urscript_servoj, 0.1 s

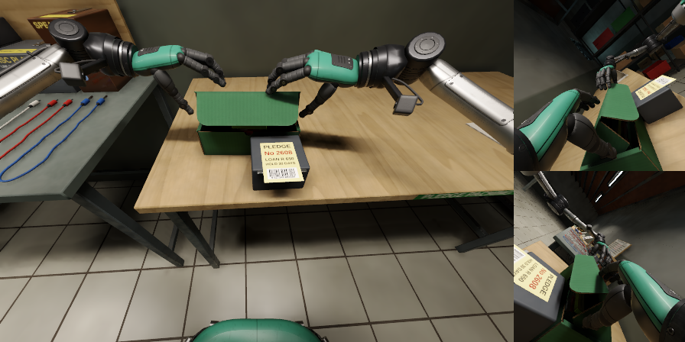R joints 87 51 -56 94 131 -51 -68, 607 -71 145, 28 58 -77, -2 80 60, 87, tips 15 -4 124, 21 98 125, 4 97 125, -13 98 122, -27 95 107. L joints 96 52 -64 80 142 -63 -66, 622 123 150, 10 -59 -81, -11 80 -59, 91, tips 15 7 124, 21 -100 126, 4 -99 125, -13 -101 121, -28 -99 105. Torso joints 98. Base. Head 0 30. Camera 235 0 336, 65 0 -76, 0 -100 0
servoj([1.5125, 0.8970, -0.9706, 1.6404, 2.2885, -0.8945, -1.1921]) # right
rq_move(24) # right
set_thumb([0.015, -0.004, 0.124]) # right
set_index([0.021, 0.098, 0.125]) # right
set_middle([0.004, 0.097, 0.125]) # right
set_ring([-0.013, 0.098, 0.122]) # right
set_little([-0.027, 0.095, 0.107]) # right
servoj([1.6748, 0.8991, -1.1211, 1.3977, 2.4812, -1.0988, -1.1535]) # left
rq_move(12) # left
set_thumb([0.015, 0.007, 0.124]) # left
set_index([0.021, -0.100, 0.126]) # left
set_middle([0.004, -0.099, 0.125]) # left
set_ring([-0.013, -0.101, 0.121]) # left
set_little([-0.028, -0.099, 0.105]) # left
set_torso([0.098])
set_base([0.000, 0.000, 0.0000])
set_head([0.0007, 0.5185])

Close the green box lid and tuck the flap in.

servoj([1.5141, 0.8957, -0.9732, 1.6397, 2.2851, -0.8943, -1.1894]) # right
rq_move(28) # right
set_index([0.021, 0.096, 0.125]) # right
set_middle([0.004, 0.097, 0.126]) # right
set_little([-0.028, 0.098, 0.106]) # right
servoj([1.7620, 0.7314, -1.1592, 1.1418, 2.4269, -1.2233, -1.1739]) # left
rq_move(13) # left
set_thumb([0.015, 0.006, 0.125]) # left
set_index([0.021, -0.099, 0.126]) # left
set_ring([-0.013, -0.100, 0.121]) # left
set_base([0.000, 0.000, -0.0001])
